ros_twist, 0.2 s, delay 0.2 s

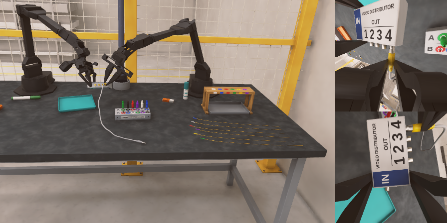R 322 -117 126, 42 31 -85, 91 -11 40, 54. L 382 -40 160, 29 -55 -78, 27 83 -49, 9. Camera 1531 105 553, -90 11 -42, 9 99 5

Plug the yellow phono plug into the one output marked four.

right_twist: {linear: {x: 0.002, y: -0.002, z: 0.000}, angular: {x: 0.01, y: 0.01, z: -0.02}}
right_gripper: {position: 0.044}
left_twist: {linear: {x: -0.010, y: -0.005, z: -0.002}, angular: {x: 0.38, y: -0.07, z: 0.11}}
left_gripper: {position: 0.000}
